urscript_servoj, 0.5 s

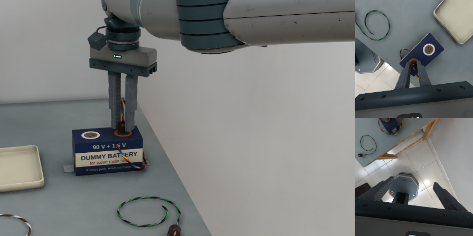R joints 122 29 -118 118 -70 69 -102, 508 -119 288, 0 0 -100, 0 -100 0, 128. L joints 80 8 -89 53 -98 84 137, 759 58 97, 0 0 -100, 100 4 0, 21. Torso joints 804. Camera 252 971 541, 36 -85 -38, -91 -40 4
servoj([2.1256, 0.5097, -2.0554, 2.0605, -1.2150, 1.1971, -1.7765]) # right
rq_move(0) # right
servoj([1.4019, 0.1473, -1.5492, 0.9201, -1.7055, 1.4632, 2.3878]) # left
rq_move(214) # left
set_torso([0.804])

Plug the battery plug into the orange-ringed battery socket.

servoj([2.1230, 0.5081, -2.0553, 2.0547, -1.2140, 1.1981, -1.7807]) # right
servoj([1.3874, 0.1405, -1.5535, 0.8999, -1.7112, 1.4469, 2.3762]) # left
rq_move(255) # left
